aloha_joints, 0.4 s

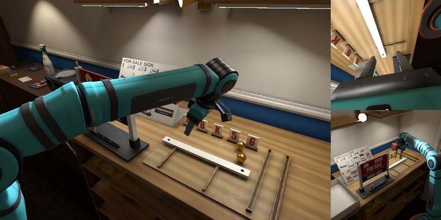R joints 18 7 86 19 94 -113, 695 -134 172, -3 34 -94, -100 -9 0, 58. Base. Camera 202 -448 600, 64 57 -52, 65 -76 -4
[0.318, 0.130, 1.503, 0.324, 1.648, -1.978, 0.52, 0.000, 0.000, 0.000]

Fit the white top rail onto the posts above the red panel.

[0.340, 0.211, 1.548, 0.319, 1.538, -2.047, 0.52, 0.000, 0.000, 0.000]
